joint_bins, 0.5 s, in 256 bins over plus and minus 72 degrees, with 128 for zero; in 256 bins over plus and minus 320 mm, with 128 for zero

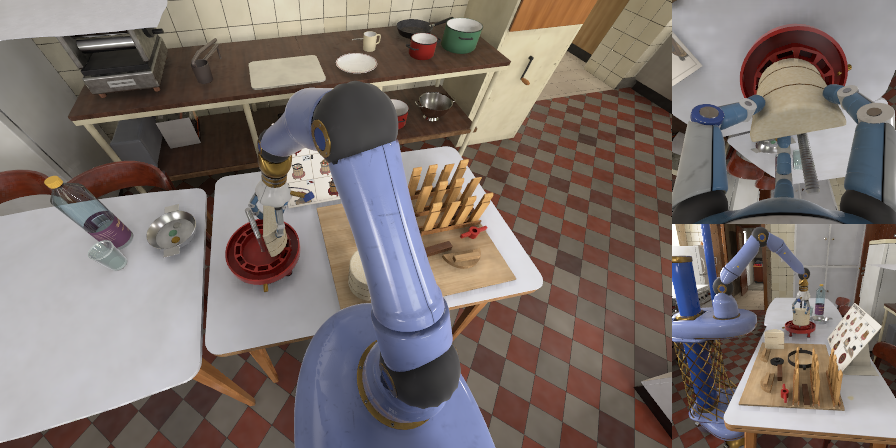R joints -12 35 8 99 9 42 -119, 522 201 192, 1 20 -98, -66 74 14, 63, tips 0 -33 146, 48 28 147, -26 15 146. Torso joints 578. Base. Head -13 54. Camera 12 135 832, 57 -13 -81, -22 -97 0

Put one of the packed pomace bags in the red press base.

127 130 129 127 128 127 128 87 128 128 128 128 128 128 128 128 128 128 128 128 128 128 128
